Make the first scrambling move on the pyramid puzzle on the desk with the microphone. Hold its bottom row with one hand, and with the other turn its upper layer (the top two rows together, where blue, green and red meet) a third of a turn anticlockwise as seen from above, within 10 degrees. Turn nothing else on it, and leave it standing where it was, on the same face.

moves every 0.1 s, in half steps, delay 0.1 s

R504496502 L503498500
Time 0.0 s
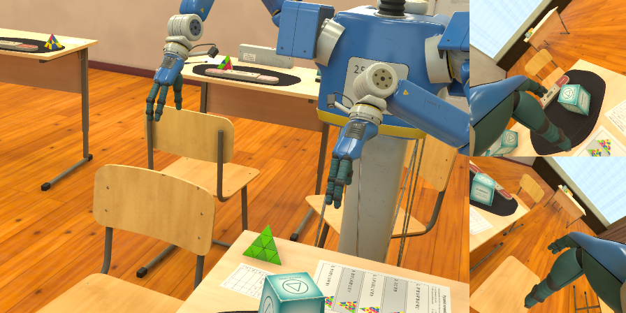C521 R464610620500600500458500409096t515488623i521606624m504606625e504505695 L560615524500600500542500591096t515512623i521394624m504394625e649596549

Lm500502500
Li498500500m500519499
R501496501 L503496503i496500500m500544485
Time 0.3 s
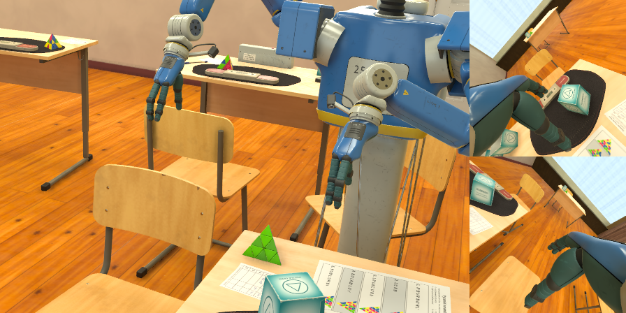C521 R464610620500600500458500409096t515488623i521606624m504606625e504505695 L559615524500600500542500591096t515512623i521394624m504399625e649596549

Li495500500m501555462
Lm502541456
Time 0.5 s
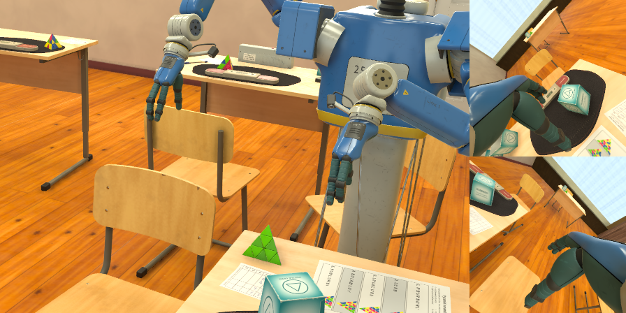C521 R464610620500600500458500409096t515488623i521606624m504606625e504505695 L559615525500600500542500591076t515512623i517395624m505447599e649596549

Li498500500m502518469
Lm501504487
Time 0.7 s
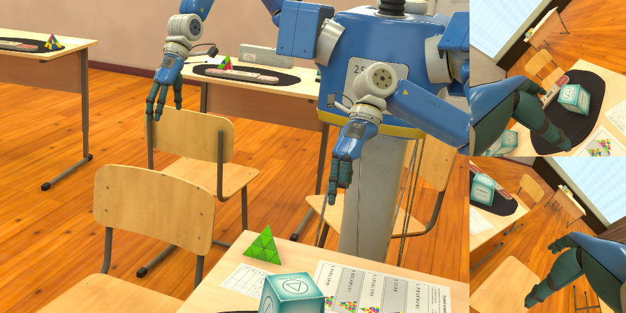C521 R464610620500600500458500409096t515488623i521606624m504606625e504505695 L559615525500600500542500591071t515512623i516396624m506456582e649596549

Lm500501494
Lm500500495
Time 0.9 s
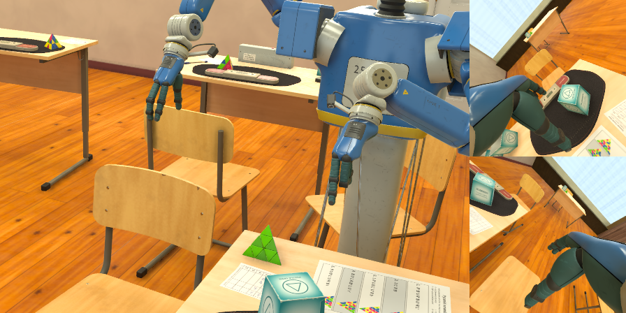C521 R464610620500600500458500409096t515488623i521606624m504606625e504505695 L559615525500600500542500591072t515512623i516395624m506456578e649596549

R503498500
R505496493494502500500
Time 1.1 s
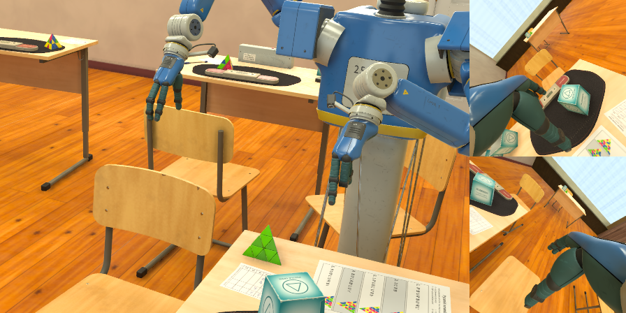C521 R464610620500600500458500409096t515488623i521606624m504606625e504505695 L559615525500600500542500591072t515512623i516394624m506456575e649596549

R505496482486506497500
R505494470479510492500
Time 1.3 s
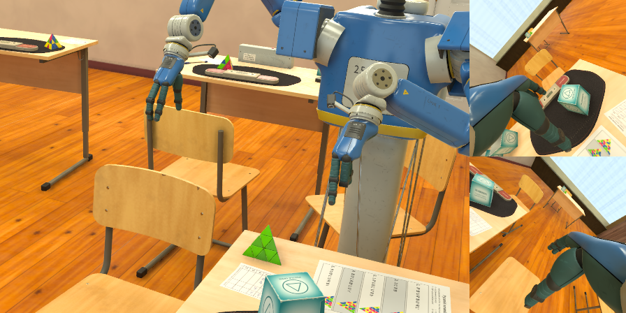C521 R464610617502600494456496410096t515488623i521606624m504606625e503506695 L560615525500600500542500591072t515512623i516394624m506456574e649596549

R504492461471514489500
R505490449464518487500
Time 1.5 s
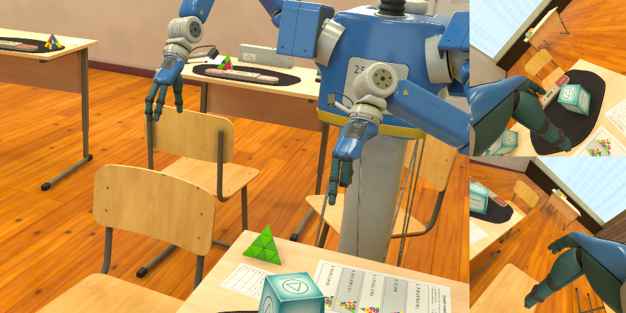C521 R464609614505599487452490413096t515488623i521606624m504606625e500509698 L560615525500600500542500591072t515512623i516394624m506456574e649596549

R504490439457524483500
R503488432454528480500e453564519
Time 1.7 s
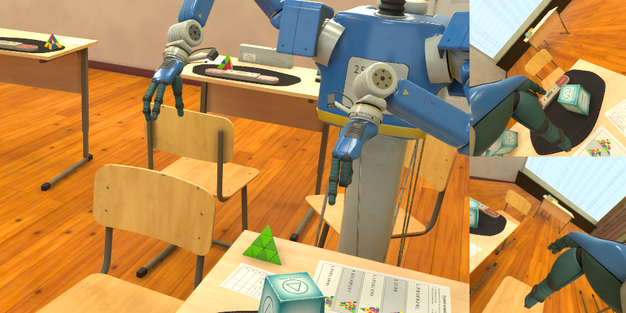C521 R465609607509596472445481419096t515488623i521606624m504606625e496514700 L559615525500600500542500591072t515512623i516394624m506456574e649596549

R503486429453534476500e447576519 L503498500
R504490428453538473500e444584511
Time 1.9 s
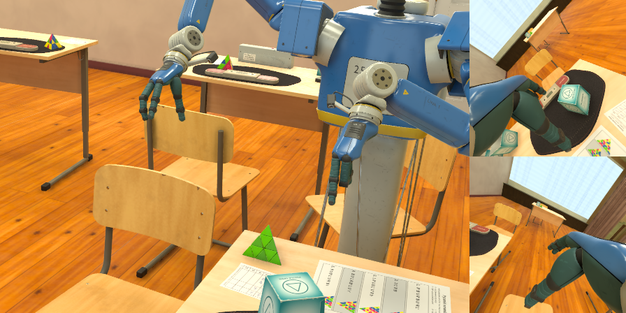C521 R465607599512588455434474430096t515488623i521606624m504606625e491521702 L559615525500600500542500591072t515512623i516394624m506456574e649596549

R504498428455540468500e442592499
R507508431460542466500e443600485
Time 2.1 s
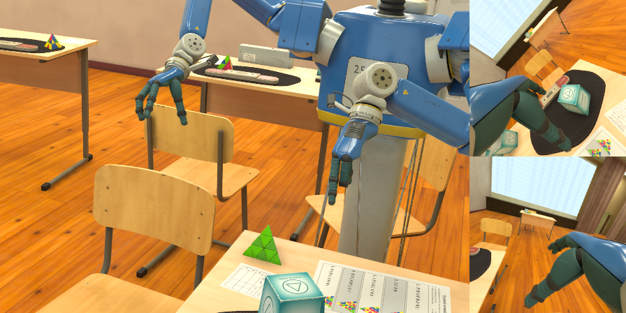C521 R465607591514579440422472444096t515488623i521606624m504606625e486530702 L559615525500600500542500591072t515512623i516394624m506456574e649596549

R513522434470544465500e443604471
R524540440483546464500e447604454
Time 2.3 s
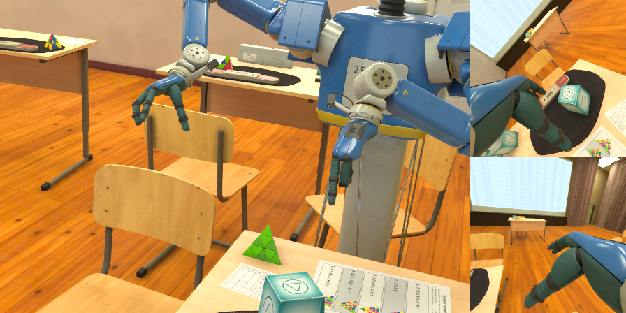C521 R466609584514569429411477460096t515488623i521606624m504606625e480541699 L559615525500600500542500591072t515512623i516394624m506456574e649596549

R539556445494544464500e453606434
R561566449506538468500e459596421
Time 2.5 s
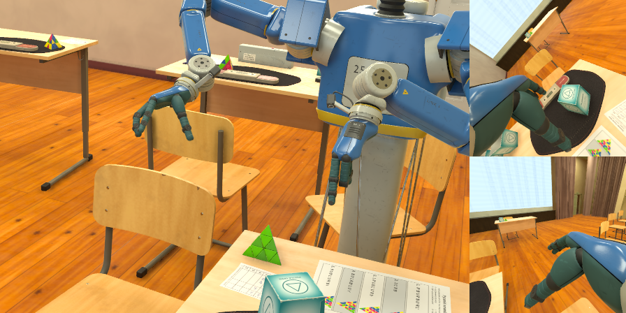C521 R469614577511565425404489476096t515488623i521606624m504606625e475551693 L559615525500600500542500591072t515512623i516394624m506456574e649596549

R581574458518530472500e470588405
R600574467528524474500e479576394
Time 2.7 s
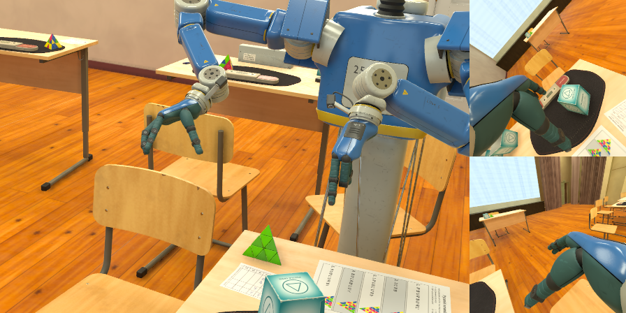C521 R477622573510568428401500486096t515488623i521606624m504606625e472560684 L559615525500600500542500591072t515512623i516394624m506456574e649595549

R618570478538516479500e489570385
R625558491542508486500e500558383
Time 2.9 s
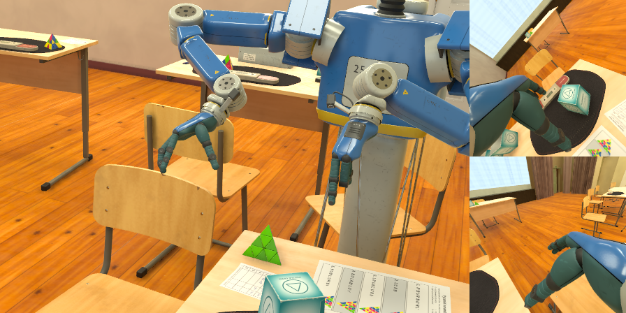C521 R489630570512576436401510494096t515488623i521606624m504606625e470567672 L559615525500600500542500591072t515512623i516394624m506456574e649596549

R626548504546502493500e509544380
R621534516548496499500e517532383
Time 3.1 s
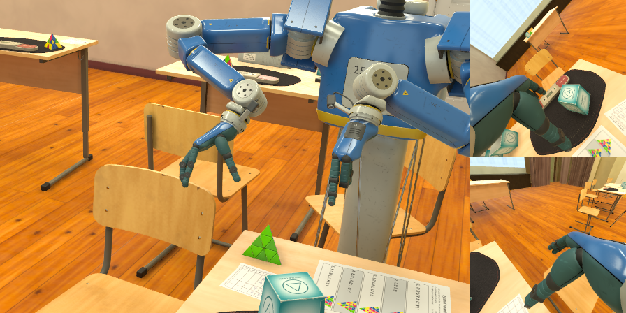C521 R505638571514587452401514497096t515488623i521606624m504606625e471572660 L559615525500600500542500591072t515512623i516394624m506456574e649596549

R612522527548490505500e526518386
R596510534545486510500e531512398
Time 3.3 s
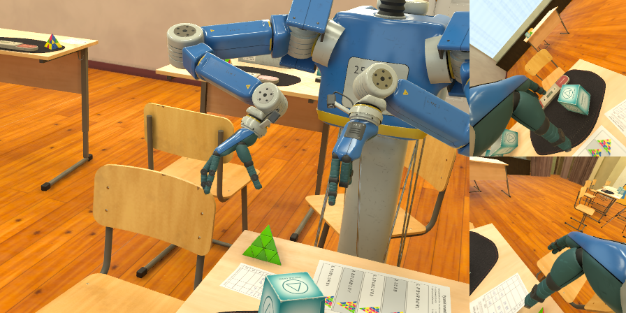C521 R516640575514594468401513495096t515488623i521606624m504606625e474575649 L559615525500600500542500591072t515512623i516394624m506456574e649596549

R582502536540486514500e532508408
R567496534536486516500e533500418
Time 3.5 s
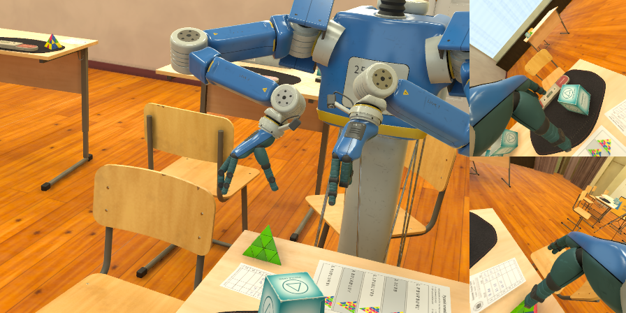C521 R523640579510598482401508491096t515488623i521606624m504606625e477576639 L560615525500600500542500591072t515512623i516394624m506456574e649596549

R551492532531486515500
R539490527525488515500
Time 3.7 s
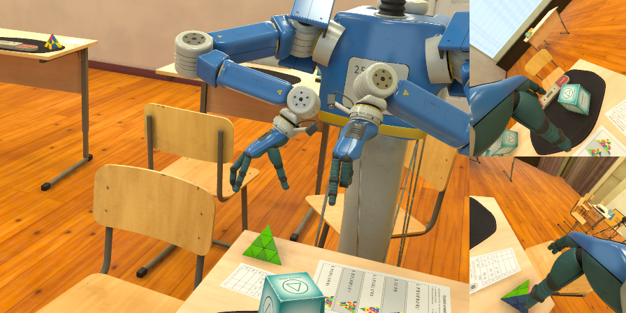C521 R527640582506599490401505488096t515488623i521606624m504606625e480575632 L560615524500600500542500591072t515512623i516394624m506456574e649596549

R527488521519490512500
R516490515512492508500
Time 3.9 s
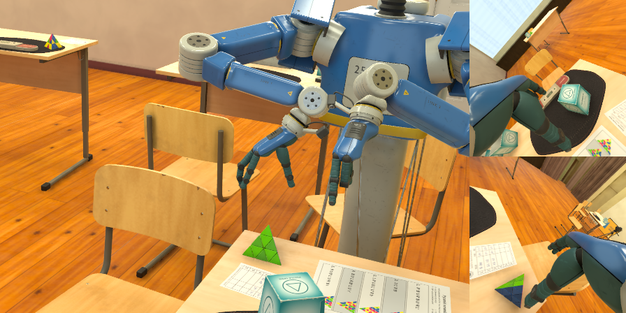C521 R530639584502600497401501484096t515488623i521606624m504606625e483576628 L560615525500600500542500591072t515512623i516394624m506456574e649596549

R508494509506496503500e508494488
hold
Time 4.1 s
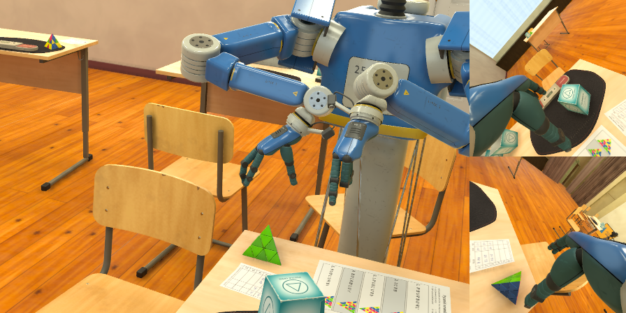C521 R531639585500600500402500483096t515488623i521606624m504606625e483575626 L560615525500600500542500591072t515512623i516394624m506456574e649596549

hold
hold
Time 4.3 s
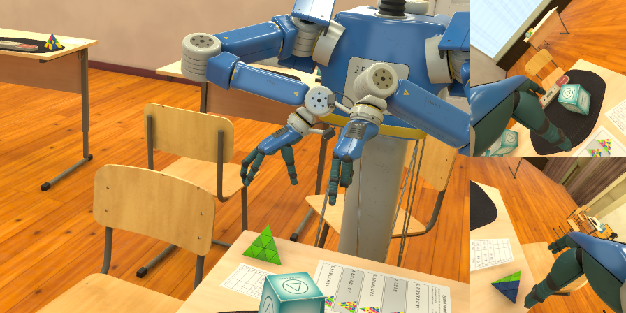C521 R531639585500600500402500483096t515488623i521606624m504606625e484575626 L560615525500600500542500591072t515512623i516394624m506456574e649596549

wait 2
R500496503
hold
R503496503
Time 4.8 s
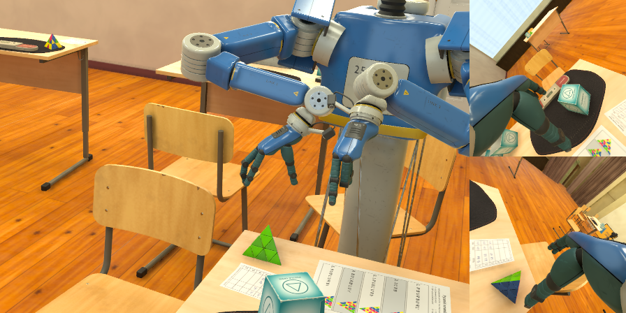C521 R531639585500600500402500483096t515488623i521606624m504606625e483575626 L560615525500600500542500591072t515512623i516394624m506456574e649596549

hold
R501496501
hold
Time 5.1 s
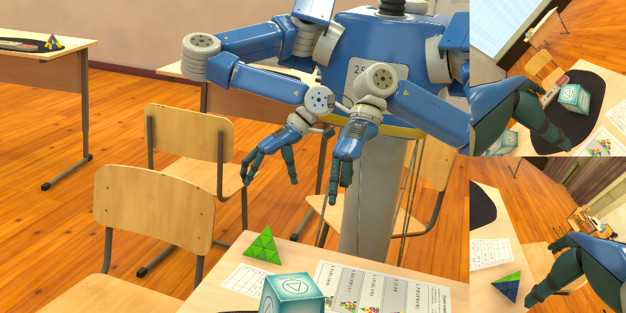C521 R531638586500600500402500483096t515488623i521606624m504606625e483575626 L560615525500600500542500591072t515512623i516394624m506456574e649596549

R501498501t500510501i500490501m500489500 L500504508503502503500t500490501i500510501
R501504501t500512501i500488501m500488500e503492494 L498516521505504509500t500488501i500511501
R501510501t500513501i500487500m500488500e503486492 L496532537511508515500t500486501i500514501
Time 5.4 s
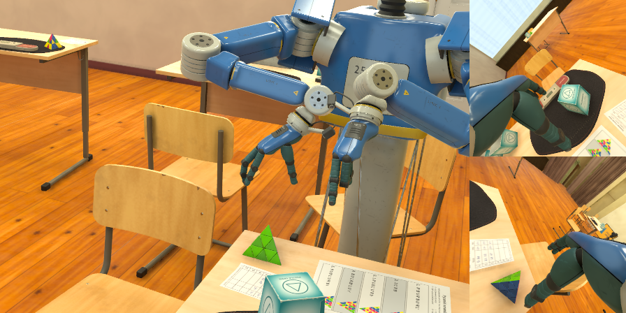C521 R531639586500600500402500483091t515493624i521599626m504600625e484574626 L559616525499600501543499590063t515507624i516401625m506456574e650597550

R501512501t500504501i500499500m500499500e506492492 L494546549516510520500t500488500i500513500
R503516503t500517501i500490501m500494500e505496493 L492556556520512525500t500487500i500513500
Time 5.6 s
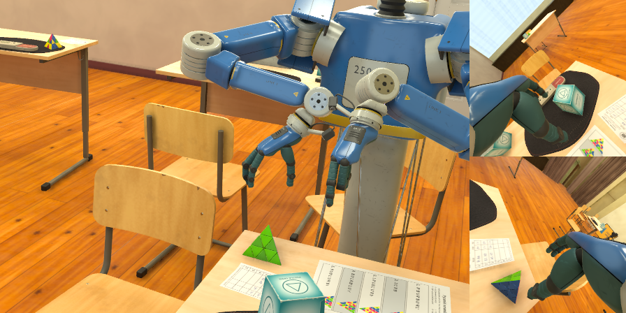C521 R531640586500600500402500483077t515501625i521592625m504594625e484573625 L558621531491599507546498589048t515497624i516411625m506456574e653602552

R501518501t500505500i500496500m500498500 L491560558523514528500t500496500i500504500
R501518501t501516499i500487500m500493500 L489560556523514528500t501483499i501515499m500500498
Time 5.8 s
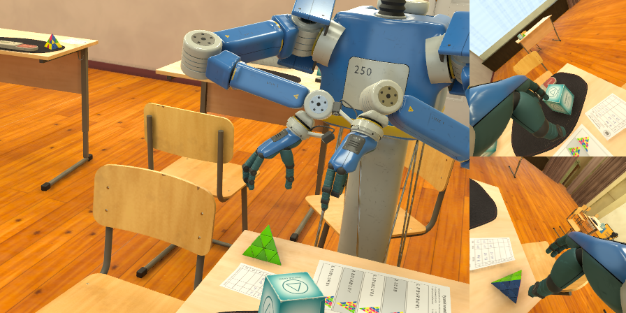C521 R531642586500600500402500483068t515508626i521589626m504592625e484573625 L557626536485598513550496587039t515491624i516417625m506456574e657609556

R501518501t500494499i500503499m500499500 L489560553522514526500t500496500i500503500m500500501
R501516501 L490560551522514526500t499500500m500500501
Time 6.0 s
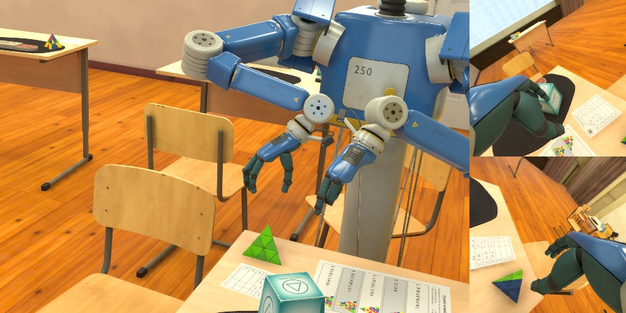C521 R531644586500600500402500483058t516513625i521583626m504589625e484574625 L555632542476595522554494584030t516485624i516423625m506456573e660615561

R500518503 L490560545522514526500t499503500i499496500m500500501
R501518501 L490560545522514526500
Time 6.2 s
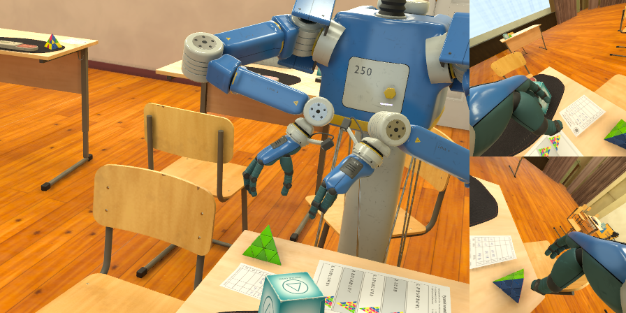C521 R531646585500600500402500483068t515506625i521589625m504590625e485576625 L554638547469590531559493580032t515486624i516421625m506456574e664620566

R501518501t500498500 L490558542520512528500
R501516501 L490558539520512528500
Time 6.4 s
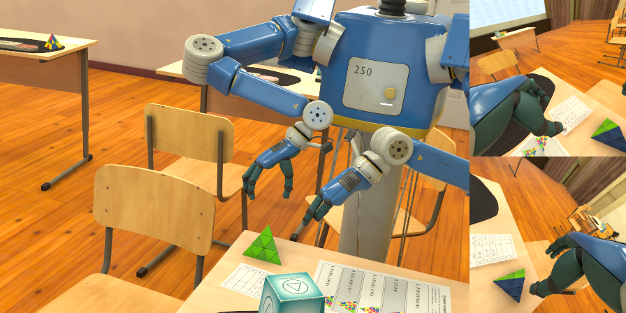C521 R531648585500600500402500483071t515504625i521590625m504590625e485577625 L552645552463584539564493577033t515486624i515421625m506456574e667624571

R501516501 L490560536522514526500
R501518501 L489560535522514526500
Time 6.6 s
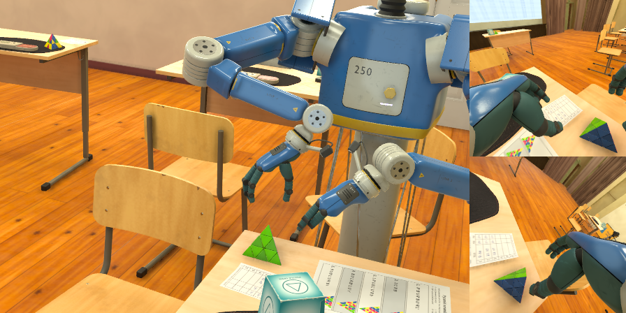C521 R531650586500600500402500483072t515503625i521590625m504590625e485578625 L551651556456577547568494573032t515486624i515421625m506456574e668627575

R500518503 L489560532522514526500
R500518503 L487560531522514526500
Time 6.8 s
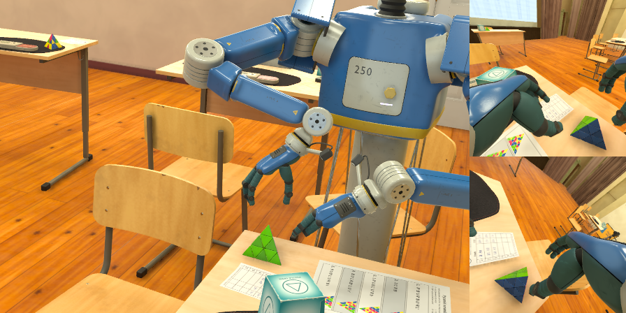C521 R531653586500600500402500483072t515503625i521590625m504590625e485580625 L549658560452567557573495568032t515486624i515421625m506456574e669629578

R500516500 L489558526522514526500
R500516500 L491556525520512525500
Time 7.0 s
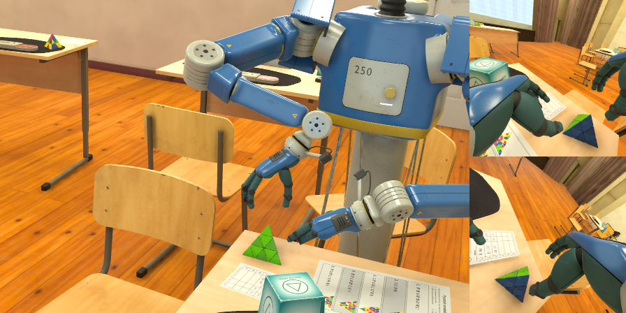C521 R531654586500600500402500483072t515503625i521590625m504590625e486581625 L548663562449560562576497565032t515486624i515421625m506456574e667632581

R501514501 L489550521515508519500
R501512504 L489544521509506513500
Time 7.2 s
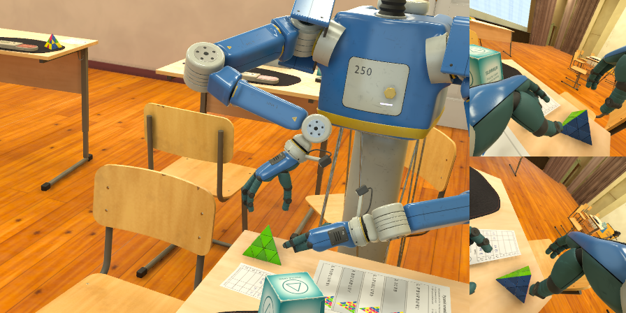C521 R531657585500600500402500483072t515503625i521590625m504590625e486582625 L547670565447549569579499561032t515486624i515421625m506456574e664635585

R500508503 L491536517
R501504501 L494526514
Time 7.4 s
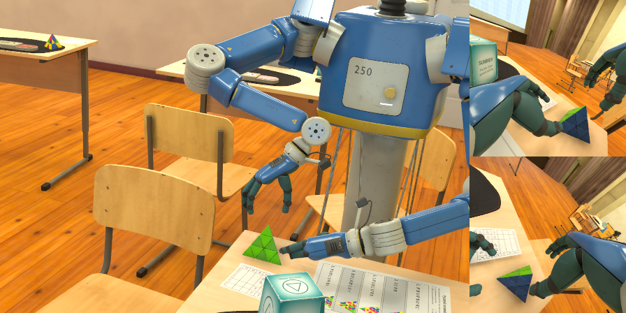C521 R531658586500600500402500483072t515503625i521590625m504590625e486582625 L546673567447546571580500560032t515486624i515421625m506456574e661636587

L498512507
L500502503
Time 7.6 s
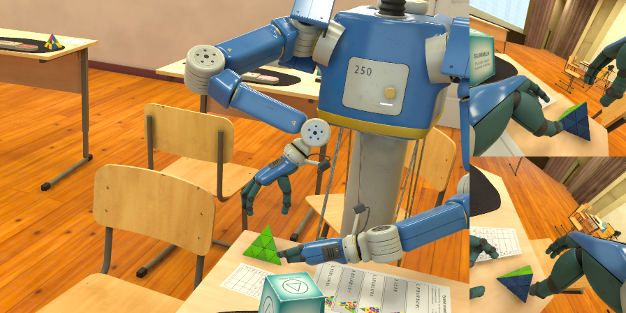C521 R531658586500600500402500483072t515503625i521590625m504590625e486583625 L545676568447546571580500560032t515486624i515421625m506456574e660637588

hold
hold
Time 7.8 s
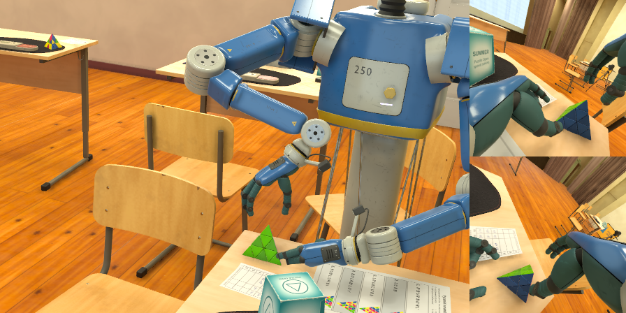C521 R531658586500600500402500483072t515503625i521590625m504590625e486583625 L545676568447547571580500560032t515486624i515421625m506456574e660637588

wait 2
L503496503
L503494503
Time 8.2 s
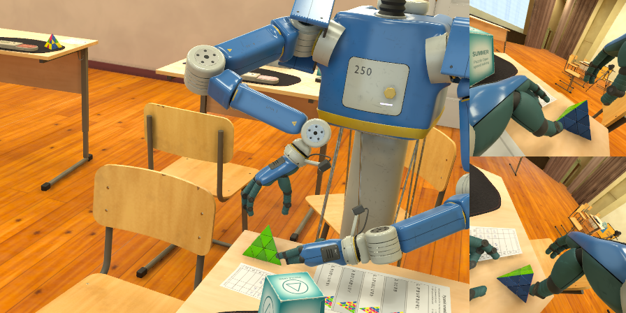C521 R531658586500600500402500483072t515503625i521590625m504590625e486583625 L545676568447547571580500560032t515486624i515421625m506456574e660637588

hold
hold
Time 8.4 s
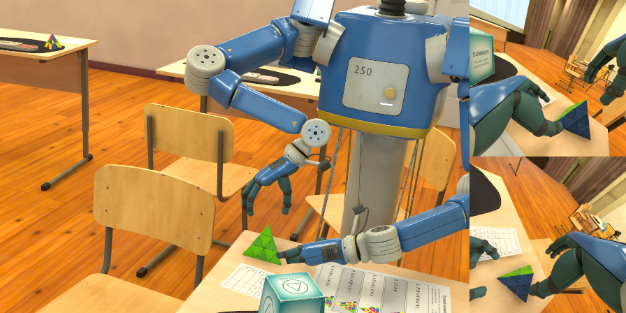C521 R531658586500600500402500483072t515503625i521590625m504590625e486583625 L545676568447547571580500560032t515486624i515421625m506456574e660637588

hold
R500518500500500503500t500510500i500488500m500489500e507508493 L493510510t500488500i500510500
R500540500t500511500i500487500m500488500e512518492 L485524519t500487500i500512500
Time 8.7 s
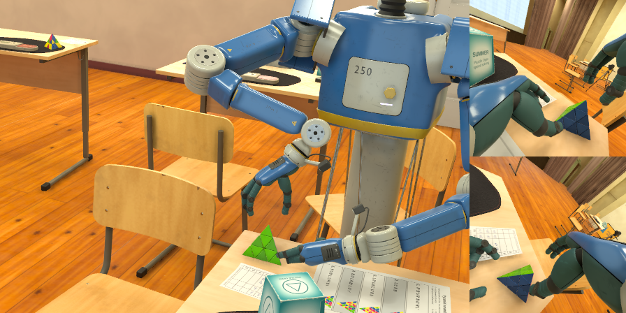C521 R531658585500600500402500483071t515503625i521589625m504590625e487583624 L545676568447547571580500560032t515486624i515421625m506456574e660637588

R500554500t500511500i500487500m500488500e513528496 L479532527t500488500i500511500
R500558500t500510500i500490500m500489500e513532499 L478530529t500490500i500511500
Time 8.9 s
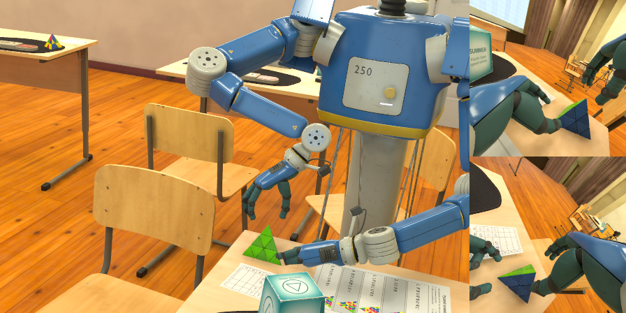C521 R531665585499600500402499483050t515513625i521577625m504579625e488586624 L543680571447546571580500560015t515474624i515431625m506456574e657638590

R501552501t500509500i500496500m500495500e513530499 L479526527
R501544501t500508500i500496500m500495500e510524499 L485520522t501492498i501509498m500500499
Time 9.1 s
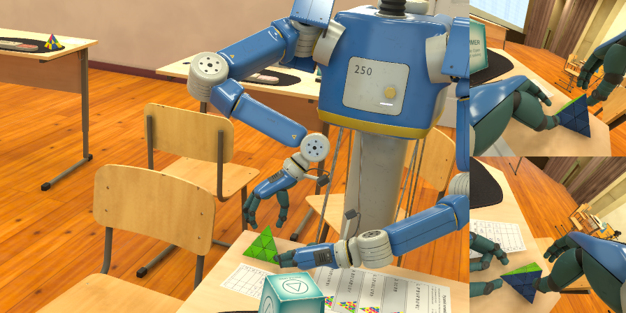C521 R531671585499600500402499483039t515519625i521572625m504573626e489589624 L540683574447547571580500560008t515469624i515437625m506456574e655639592

R501530501t501507498i500493499m500496499 L489512518t500498500i500504500m500500501
R501520501t500502500i500498500m500498500 L494508511499500499500t501494498i501507498m500500499
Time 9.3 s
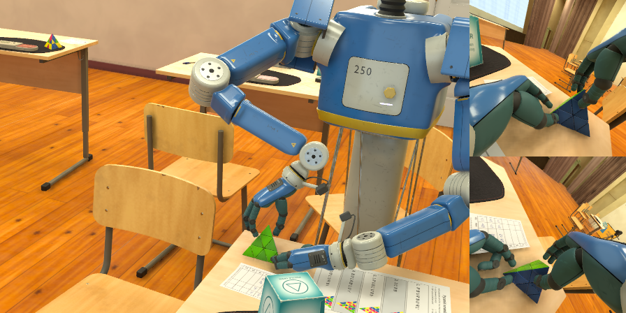C521 R531674585499600500402499483035t515522625i521571625m504572625e490591624 L539684575447547571580500560003t515466624i516441624m506456574e654640593

Rt501509498i500496499m500497499 Lt502481493i503518493m500500497
R501504501 L500500506t501486495i502513495
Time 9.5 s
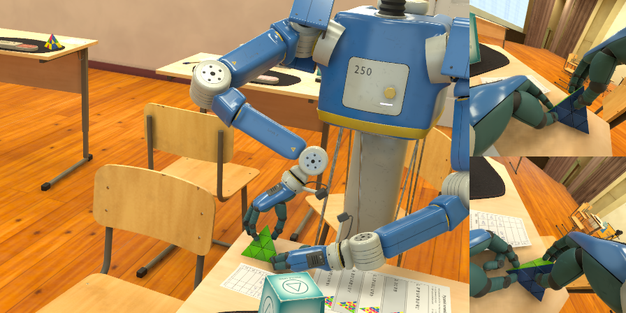C521 R531676585499600500402499483031t515523624i521569625m504570625e490592624 L538685576447547570580500560000t516465623i516443624m506456574e653640593

Ri500496499 Lt500493498i501507498m500500497
Rt501506499 Lt500499500i501502500m500500497
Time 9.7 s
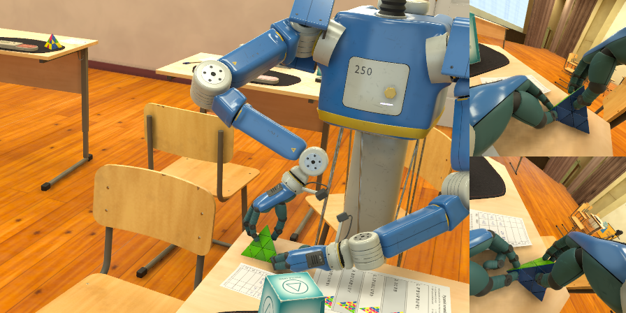C521 R531676585499600500402499483030t515525624i521569625m504570625e491592624 L539685576447547570580500560000t516463623i516443624m506456571e653640593

Rt502505499i499497499 Lm500500498
Rt502504500i499498500 Li500503499
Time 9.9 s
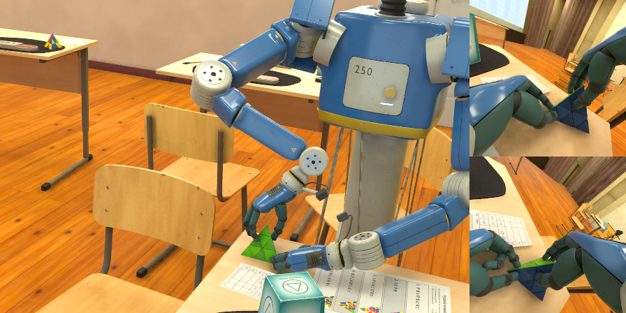C521 R531676585499600500402499483030t515525624i521569625m504570625e491592624 L539685576447547570580500560000t516464623i516442625m506456570e653640593

Rt501504500m500499500
R499502501500490500500
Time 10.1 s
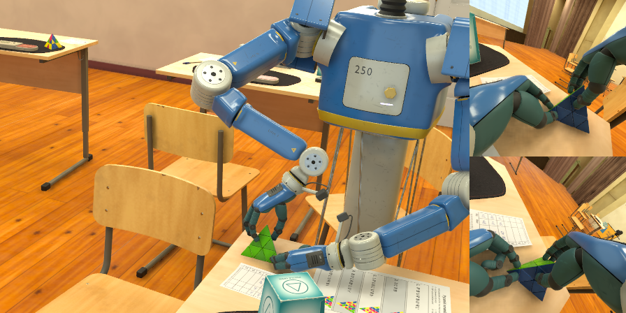C521 R531676585499600500402499483030t515525624i521569625m504570625e491592624 L539685576447547570580500560000t516464623i516442625m506456569e653640593

R500502500500470500500t501503499i500499500
R500502500500450500500t501502500m501500500
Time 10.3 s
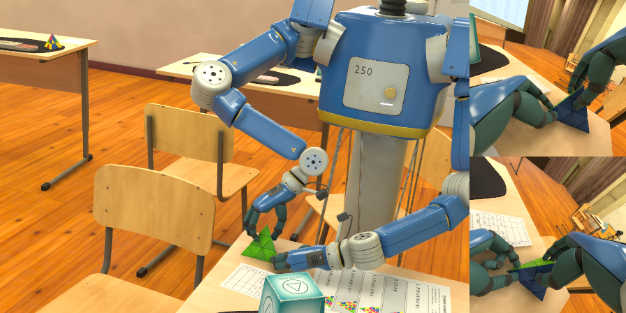C521 R531676585499600500402499478030t514525624i521569625m504570625e490591624 L539685576447547570580500560000t516465623i516443624m506456569e653640593

R501502499501432499500t501500500i500501500e477460510
R504502499501420499500t500499500i500499500
